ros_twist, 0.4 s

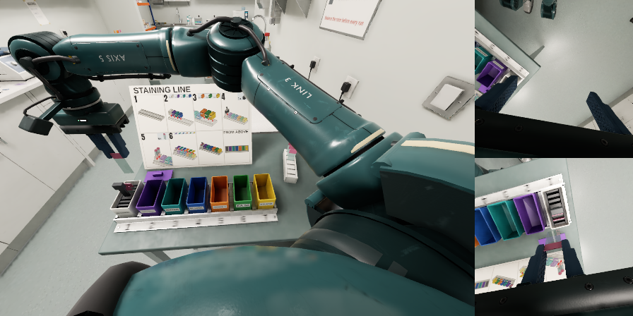R 513 39 197, 0 1 -100, 52 86 1, 25. L 345 233 282, 0 0 -100, 0 100 0, 110. Base. Head -34 45. Camera 97 -46 469, 59 -40 -70, -57 -82 0

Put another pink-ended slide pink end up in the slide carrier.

right_twist: {linear: {x: 0.013, y: 0.031, z: -0.095}, angular: {x: -0.02, y: 0.00, z: 0.02}}
right_gripper: {position: 0.022}
left_twist: {linear: {x: 0.000, y: 0.000, z: 0.000}, angular: {x: 0.00, y: 0.00, z: 0.00}}
left_gripper: {position: 0.110}
cmd_vel: {linear: {x: 0.000, y: 0.000}, angular: {z: 0.000}}
head: {pan: 0.00, tilt: 0.00}
